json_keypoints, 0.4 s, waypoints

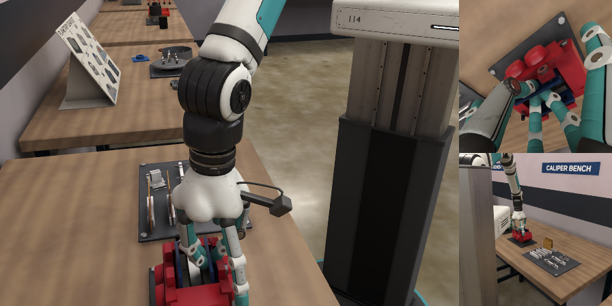R 713 -12 92, 4 -5 -100, 75 -66 6, 1, tips 0 -7 146, 89 -29 145, 6 8 148, -6 8 147, -89 -29 145. Base. Camera 1065 306 499, -70 -55 -45, -61 79 -1
{"arm": {"points": [707.4, -6.2, 211.6, 704.7, -4.6, 91.1, 720.8, -18.7, 92.5], "thumb": [0.0, -6.9, 145.5], "index": [89.3, -28.9, 144.9], "middle": [5.8, 7.9, 147.7], "ring": [-5.7, 7.5, 146.8], "little": [-89.1, -28.6, 144.9]}, "base": [0.0, 0.0, 0.000]}

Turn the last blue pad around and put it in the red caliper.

{"arm": {"points": [707.7, -5.9, 210.6, 704.1, -3.6, 90.1, 721.8, -19.2, 91.6], "thumb": [0.0, -7.9, 145.5], "index": [89.4, -29.0, 144.8], "middle": [5.9, 9.0, 147.8], "ring": [-5.8, 8.7, 146.9], "little": [-89.2, -28.5, 144.9]}, "base": [-0.2, -0.1, 0.000]}
